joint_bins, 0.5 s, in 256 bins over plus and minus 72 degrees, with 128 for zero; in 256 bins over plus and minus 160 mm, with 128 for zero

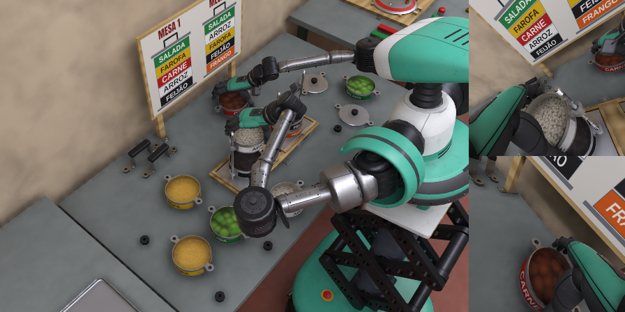R joints 80 19 -84 64 -128 43 -146, 679 -13 21, 8 5 -100, 92 38 9, 96, tips 15 -31 112, 21 124 112, 4 125 113, -13 125 110, -29 121 89. L joints 80 60 -72 136 41 -96 85, 463 175 165, 11 3 -99, -96 -27 -11, 96, tips 15 10 123, 22 -110 121, 4 -110 125, -12 -106 122, -28 -102 103. Torso joints 217. Base. Camera -116 944 1201, 41 -50 -76, -77 -64 0

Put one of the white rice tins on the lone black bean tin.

128 128 128 128 128 128 128 255 128 128 128 128 128 128 128 128 128 128 128 128 128 128 128 126 128 126 128 124 130 129 240 128 128 128 128 128 128 128 128 128 128 128 128 128 128 128 128 128 128 128
